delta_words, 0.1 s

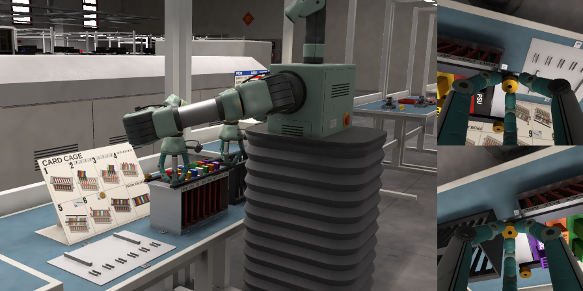R 53 424 1796, 0 100 0, -99 0 -15, 18, tips 0 -16 146, 13 8 146, -18 10 146. L -140 424 1522, 0 100 0, 13 0 -99, 29, tips 0 23 147, 20 -12 146, -20 -11 146. Base. Camera 627, 0 20 98, 100 -2 0

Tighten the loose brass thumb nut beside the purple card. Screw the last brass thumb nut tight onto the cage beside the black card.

R left 1 away 1 tipaway 0 close 15t500513494i480495489m519487489 L right 0 tipaway 0 open 1t500500500i500500500m500500500 B500500500
